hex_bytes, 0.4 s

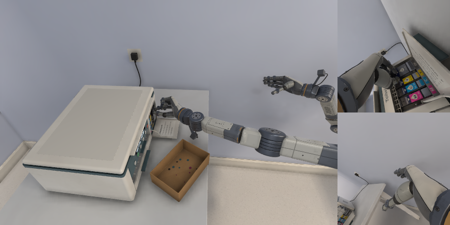R 457 580 833, -98 19 5, 4 -2 100, 96, tips 15 -12 123, 21 106 124, 4 106 125, -13 107 122, -28 104 102. L -98 591 704, -98 14 16, -16 0 -99, 4, tips 15 -31 124, 17 -56 125, 6 -44 74, -10 -40 65, -21 -39 59. Camera 1448, -4 65 76, 100 7 0

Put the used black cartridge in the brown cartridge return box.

8008018008008008000008008008008008008008008008008008008008008008007FE7A77348267FF805C3D7FF82F7FF7FB7D47FA800800800800800800800800800
